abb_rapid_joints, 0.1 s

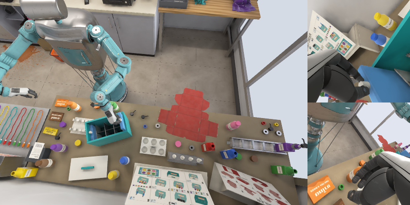R joints 75 38 -52 73 104 -101 -77, 501 -220 262, -1 1 -100, -38 93 1, 16, tips 15 31 124, 21 62 125, 4 62 125. L joints 85 51 -70 77 40 -88 40, 603 464 289, -15 33 -93, -90 -43 0, 3, tips 15 -34 124, 16 -59 125, 7 -45 63. Torso joints 327. Base. Camera 824 732 1205, -37 -6 -93, -12 99 -1
T_ROB_R: MoveAbsJ [74.6,37.7,-52.3,72.8,103.9,-101.0,-76.8], vmax, fine, tool0;
T_ROB_R: g_MoveTo 16.2;
T_ROB_R: Set_thumb [14.9,31.1,124.0];
T_ROB_R: Set_index [21.5,62.1,124.9];
T_ROB_R: Set_middle [3.6,62.5,124.8];
T_ROB_L: MoveAbsJ [85.3,50.6,-70.1,77.3,39.9,-87.7,40.1], vmax, fine, tool0;
T_ROB_L: g_MoveTo 3.1;
T_ROB_L: Set_thumb [15.5,-33.7,123.8];
T_ROB_L: Set_index [15.8,-58.9,124.7];
T_ROB_L: Set_middle [6.9,-44.5,63.2];
Set_torso [326.8];
Set_base [0.0,0.0,0.0];

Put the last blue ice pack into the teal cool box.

T_ROB_R: MoveAbsJ [74.6,37.8,-52.3,73.0,104.0,-101.0,-76.7], vmax, fine, tool0;
T_ROB_R: g_MoveTo 16.5;
T_ROB_R: Set_thumb [15.0,31.4,123.3];
T_ROB_R: Set_index [21.5,62.0,124.9];
T_ROB_R: Set_middle [3.6,62.6,124.6];
T_ROB_L: MoveAbsJ [83.7,50.7,-72.7,77.5,39.6,-85.0,43.0], vmax, fine, tool0;
T_ROB_L: g_MoveTo 0.0;
T_ROB_L: Set_thumb [20.1,-66.1,107.9];
T_ROB_L: Set_index [22.6,-28.1,108.1];
T_ROB_L: Set_middle [6.8,-44.6,63.2];
Set_base [0.0,0.1,0.0];
